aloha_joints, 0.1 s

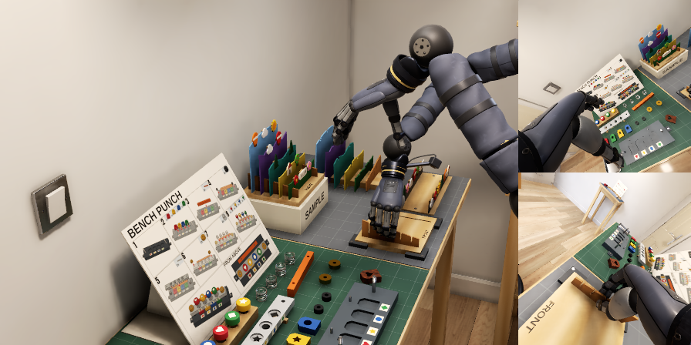R joints 67 7 -106 73 103 -31 -45, 440 139 45, -1 8 -100, -12 99 8, 8, tips 15 35 124, 19 59 126, 5 58 124, -12 57 122, -29 55 109. L joints 3 73 39 118 79 -100 17, 404 459 432, 0 0 -100, -100 0 0, 96, tips 15 12 123, 21 -106 124, 4 -106 125, -13 -107 122, -28 -104 102. Torso joints 812. Base. Camera 50 1599 929, 42 -80 -43, -89 -45 -4
[0.054, 1.272, 0.678, 2.061, 1.381, -1.742, 0.295, 1.00, 0.015, 0.012, 0.123, 0.021, -0.106, 0.124, 0.004, -0.106, 0.125, -0.013, -0.107, 0.122, -0.028, -0.104, 0.102, 1.175, 0.116, -1.856, 1.279, 1.805, -0.539, -0.788, 0.08, 0.015, 0.035, 0.124, 0.019, 0.059, 0.126, 0.005, 0.058, 0.124, -0.012, 0.057, 0.122, -0.029, 0.055, 0.109, 0.812, 0.000, 0.000, 0.000]

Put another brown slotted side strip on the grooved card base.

[0.054, 1.271, 0.678, 2.061, 1.380, -1.742, 0.296, 1.00, 0.015, 0.012, 0.123, 0.021, -0.106, 0.124, 0.004, -0.106, 0.125, -0.013, -0.107, 0.122, -0.028, -0.104, 0.102, 1.198, 0.129, -1.866, 1.311, 1.787, -0.526, -0.735, 0.14, 0.015, 0.032, 0.124, 0.021, 0.061, 0.126, 0.004, 0.061, 0.125, -0.012, 0.061, 0.122, -0.028, 0.062, 0.109, 0.812, 0.000, 0.000, 0.000]
